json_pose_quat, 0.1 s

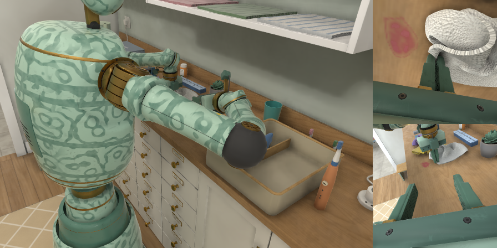R 413 -131 173, 19 93 -31, 98 -20 1, 59. L 473 183 16, 0 -1 -100, 100 7 0, 3. Base. Camera -200 -855 600, 52 70 -49, 81 -58 3
{"right": {"position": [0.413, -0.131, 0.173], "rotation": [0.369, -0.625, -0.513, -0.458], "gripper": 0.059}, "left": {"position": [0.473, 0.183, 0.016], "rotation": [0.003, 0.683, 0.731, -0.001], "gripper": 0.003}, "base": [0.000, 0.000, 0.000]}

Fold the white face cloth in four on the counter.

{"left": {"position": [0.472, 0.184, 0.013], "rotation": [0.000, 0.682, 0.731, -0.003], "gripper": 0.002}}
